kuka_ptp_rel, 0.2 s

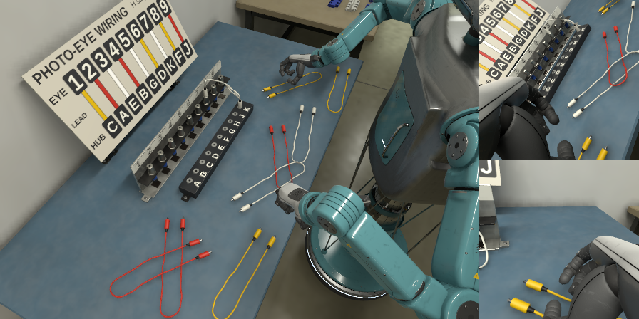R joints 20 70 -50 130 3 -68 135, 438 -317 63, 46 35 -82, 61 -79 0, 14, tips 17 26 106, 17 68 107, 6 44 74. L joints 13 60 9 124 82 -84 -14, 391 322 194, 0 0 -100, -70 71 0, 14, tips 17 -26 107, 17 -68 107, 6 -43 75. Torso joints 350. Base. Camera 455 705 909, 9 -59 -80, -99 -15 0

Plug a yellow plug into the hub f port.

R: PTP_REL {A1 -0.76, A2 -1.07, A3 -0.39, A4 -1.80, A5 -0.79, A6 1.31, A7 0.17}
R: GRIP(14.1)
L: GRIP(14.0)
